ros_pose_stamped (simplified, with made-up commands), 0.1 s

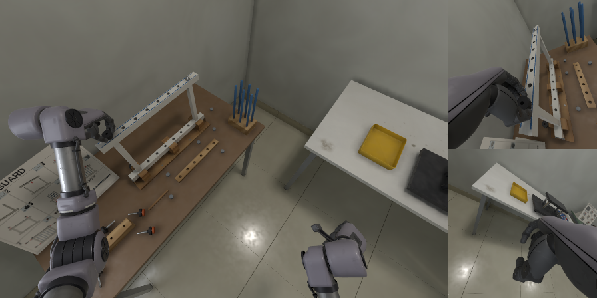R 262 -379 205, 0 0 -100, 42 -91 0, 17, tips 15 24 109, 23 69 110, 5 44 74, -11 40 66, -27 37 60. L 648 345 366, 1 0 -100, -96 27 -1, 26, tips 15 -27 124, 22 -67 125, 5 -68 125, -12 -43 56, -28 -40 51. Base. Head -6 60. Camera 226 -7 923, 50 -6 -87, -11 -99 0
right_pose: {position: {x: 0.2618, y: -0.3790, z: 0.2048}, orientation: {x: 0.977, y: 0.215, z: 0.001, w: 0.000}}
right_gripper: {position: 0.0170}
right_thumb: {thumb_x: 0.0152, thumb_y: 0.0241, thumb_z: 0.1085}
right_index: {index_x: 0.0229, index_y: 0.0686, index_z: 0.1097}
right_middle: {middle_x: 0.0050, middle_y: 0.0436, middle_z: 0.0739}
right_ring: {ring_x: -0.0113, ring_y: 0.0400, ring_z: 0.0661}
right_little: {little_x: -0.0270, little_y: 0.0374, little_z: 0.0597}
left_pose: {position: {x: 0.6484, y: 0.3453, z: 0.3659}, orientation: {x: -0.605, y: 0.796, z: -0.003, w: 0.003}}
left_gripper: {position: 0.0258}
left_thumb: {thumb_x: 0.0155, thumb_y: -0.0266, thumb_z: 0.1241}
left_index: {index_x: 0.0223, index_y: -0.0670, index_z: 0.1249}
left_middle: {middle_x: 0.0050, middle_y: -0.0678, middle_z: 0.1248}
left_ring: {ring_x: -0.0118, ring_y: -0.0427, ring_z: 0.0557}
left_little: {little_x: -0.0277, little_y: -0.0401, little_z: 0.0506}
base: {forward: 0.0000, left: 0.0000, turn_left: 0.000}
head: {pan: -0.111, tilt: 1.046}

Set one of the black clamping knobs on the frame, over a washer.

right_pose: {position: {x: 0.2616, y: -0.3792, z: 0.2048}, orientation: {x: 0.977, y: 0.215, z: 0.001, w: 0.000}}
right_gripper: {position: 0.0172}
right_thumb: {thumb_x: 0.0151, thumb_y: 0.0242, thumb_z: 0.1085}
right_index: {index_x: 0.0230, index_y: 0.0679, index_z: 0.1096}
right_middle: {middle_x: 0.0050, middle_y: 0.0440, middle_z: 0.0742}
right_ring: {ring_x: -0.0113, ring_y: 0.0399, ring_z: 0.0662}
left_pose: {position: {x: 0.6481, y: 0.3450, z: 0.3647}, orientation: {x: -0.566, y: 0.825, z: 0.000, w: -0.001}}
left_gripper: {position: 0.0109}
left_thumb: {thumb_x: 0.0176, thumb_y: -0.0465, thumb_z: 0.1181}
left_index: {index_x: 0.0213, index_y: -0.0560, index_z: 0.1219}
left_middle: {middle_x: 0.0050, middle_y: -0.0582, middle_z: 0.1217}
left_ring: {ring_x: -0.0116, ring_y: -0.0428, ring_z: 0.0557}
left_little: {little_x: -0.0274, little_y: -0.0395, little_z: 0.0510}
base: {forward: 0.0001, left: 0.0002, turn_left: 0.000}
